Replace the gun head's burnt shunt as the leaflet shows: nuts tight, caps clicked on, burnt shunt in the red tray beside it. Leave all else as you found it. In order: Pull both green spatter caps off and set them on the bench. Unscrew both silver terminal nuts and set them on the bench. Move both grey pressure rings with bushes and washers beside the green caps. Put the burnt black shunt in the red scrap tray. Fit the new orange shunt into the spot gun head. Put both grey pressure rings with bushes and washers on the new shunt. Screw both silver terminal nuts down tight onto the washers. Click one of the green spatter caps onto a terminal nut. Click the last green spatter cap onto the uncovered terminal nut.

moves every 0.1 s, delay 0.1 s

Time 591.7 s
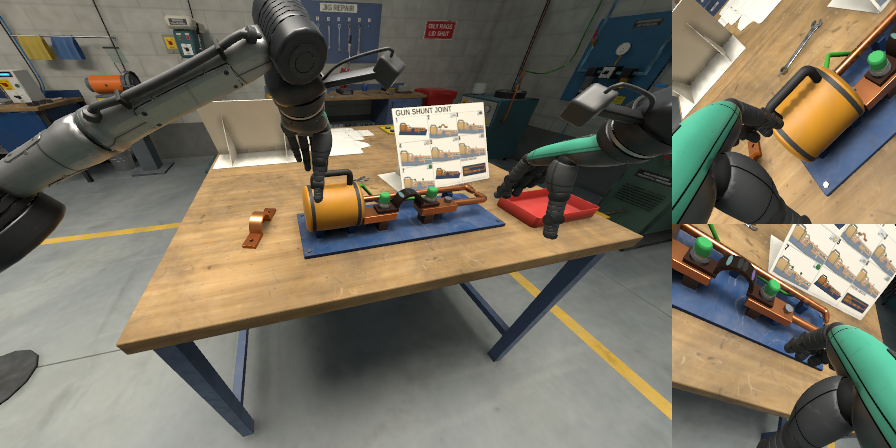C537 R579549328500600500498500600096t515488623i521606624m504606625r487607622l472604602e622504229 L493542343500600500501500400096t515512623i521394624m504394625r487393622l472396602e419525289 E499526

hold
R500497499 L500497499
R500490499e501494499 L500490499e504502500
R500482499501500500500e501485498 L500482498501500500500e508500499
R500475499e499475497 L501474498e509493497
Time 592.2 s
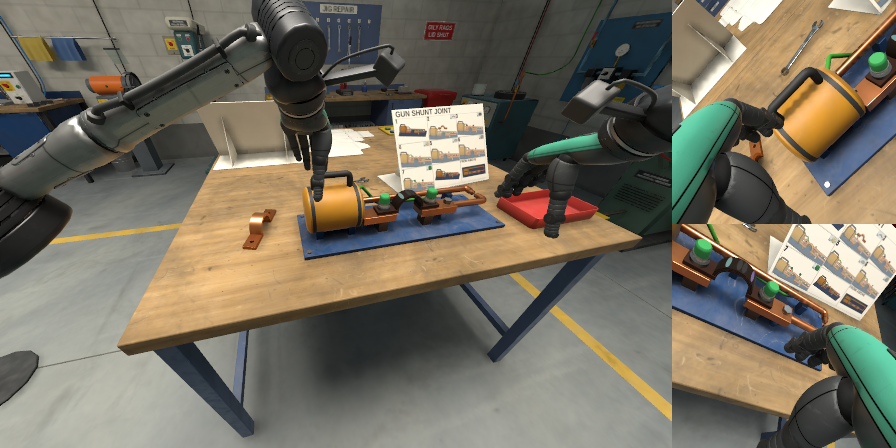C537 R579548328500600500498500600096t515488623i521606624m504606625r487607622l472604602e622505230 L493541344500600500501500400096t515512623i521394624m504394625r487393622l472396602e420527289 E499526

R500472498e498472498 L500471498e510489497
R500473498e497472498 L500472499e509487496
R500476500e498473498 L500476500e507485496
R500479501e498474499 L500480501e506485495
